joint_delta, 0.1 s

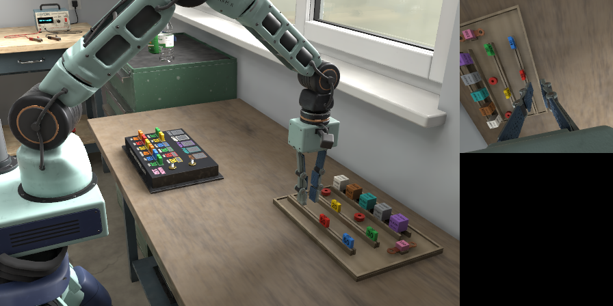R joints 23 42 18 92 -16 49 -88, 559 -99 103, -1 0 -100, -100 0 1, 21. Torso joints 370. Base. Camera -14 -897 645, 38 83 -41, 91 -42 0

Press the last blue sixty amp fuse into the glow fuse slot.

R538532497439497526450500
